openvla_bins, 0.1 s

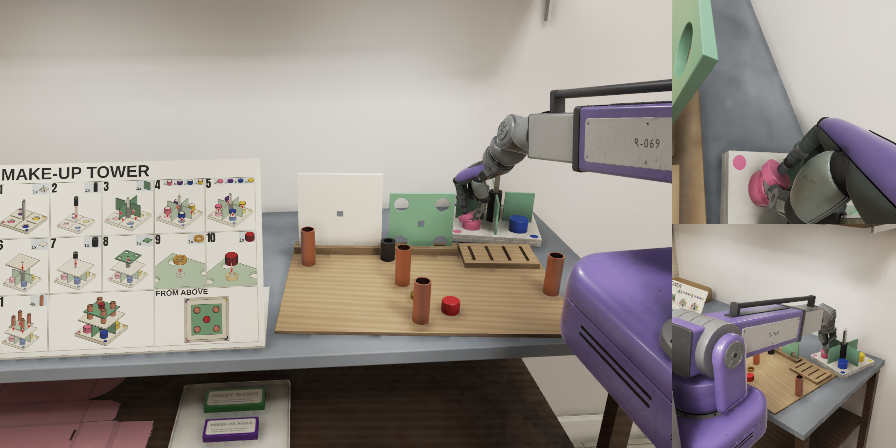R 298 -27 1277, 15 85 50, -64 -30 71, 0, tips 15 35 121, 16 64 122, 7 34 82, -8 30 74, -18 31 66. Base. Camera 538, -1 -92 -39

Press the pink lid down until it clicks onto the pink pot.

128 128 128 128 128 128 0 129 129 127 128 128 128 128 128 127 128 128 127 128 128 128 128 128 128
